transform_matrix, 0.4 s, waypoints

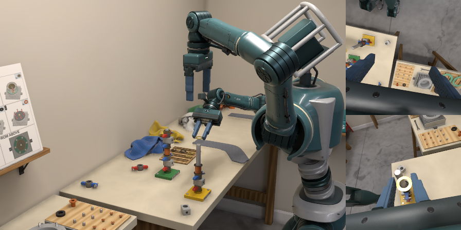R 408 10 1058, 0 82 -58, 100 1 0, 31. L 286 302 1308, 0 0 -100, 0 100 0, 110. Base. Camera -211 1429 1605, 44 -85 -29, -89 -46 0
right matrix: -0.003 1.000 -0.004 0.408 0.575 0.005 0.818 0.010 0.818 0.001 -0.575 1.058; gripper: 0.031
left matrix: -1.000 -0.002 0.001 0.286 -0.002 1.000 -0.001 0.302 -0.001 -0.001 -1.000 1.308; gripper: 0.110
base: 0.000 0.000 0.000

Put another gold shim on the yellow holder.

right matrix: -0.003 1.000 -0.003 0.395 0.575 0.005 0.818 0.047 0.818 0.000 -0.575 1.053; gripper: 0.028
